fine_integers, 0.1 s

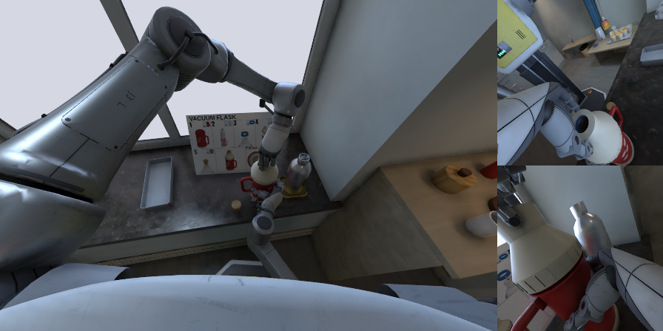R 516 -44 99, 81 39 -44, 43 -90 -1, 95, tips 9 -7 133, 26 105 137, 7 103 136, -11 101 132. L 517 -39 258, 0 0 -100, 92 -38 0, 40, tips 12 -9 134, 16 -83 136, 7 -47 80, -11 -43 71. Base. Head 3 54. Camera 127 4 770, 58 3 -81, 5 -100 0
51570,-4450,9933,-24190,-5464,-15072,9450,921,-695,13350,2562,10473,13668,695,10279,13649,-1071,10138,13221,51738,-3875,25831,-26119,-17448,64,3978,1176,-900,13403,1620,-8299,13585,695,-4698,7971,-1066,-4338,7091,0,0,0,541,9433

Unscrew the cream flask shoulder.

51543,-4451,9976,-24187,-5480,-15088,7961,-170,2959,13454,2476,9283,13857,663,8710,13551,-1062,9636,13228,51771,-3883,25838,-26120,-17453,60,2084,1340,-3479,13099,1923,-5849,12999,695,-4698,7571,-1066,-4338,6791,4,6,2,534,9432
